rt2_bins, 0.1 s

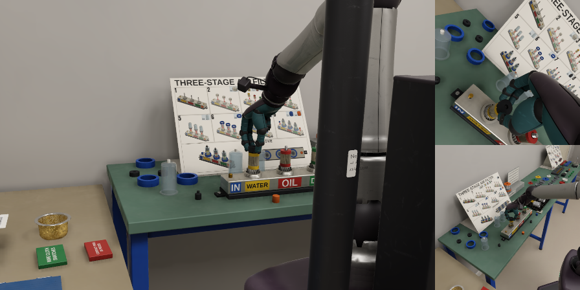R 532 -61 122, -1 0 -100, 100 5 -1, 18, tips 15 30 124, 26 62 125, 6 63 125, -10 41 57, -22 42 51. Base. Camera -508 520 409, 88 -41 -23, -41 -91 2

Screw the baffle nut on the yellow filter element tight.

0 128 128 128 129 129 106 246 128 128 128 128 128 128 128 128 128 128 128 128 128 128 128 128 128 128
